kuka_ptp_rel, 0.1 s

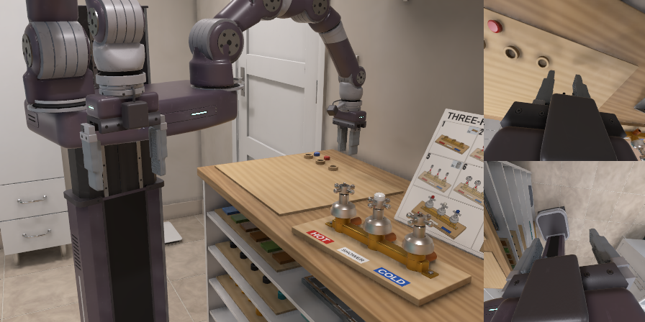R joints 4 2 35 112 0 32 -4, 358 -206 260, 0 0 -100, 0 -100 0, 94. L joints 85 54 28 64 1 36 -4, 100 660 90, 1 -2 -100, 99 -14 1, 38. Torso joints 858. Base. Camera 1013 -526 491, -74 61 -29, 64 77 -1

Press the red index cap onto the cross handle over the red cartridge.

R: PTP_REL {A1 0.04, A2 0.00, A3 0.01, A4 0.00, A5 0.02, A6 -0.01, A7 -0.06}
L: PTP_REL {A1 1.45, A2 3.38, A3 -2.04, A4 -3.51, A5 -0.01, A6 2.16, A7 -1.45}
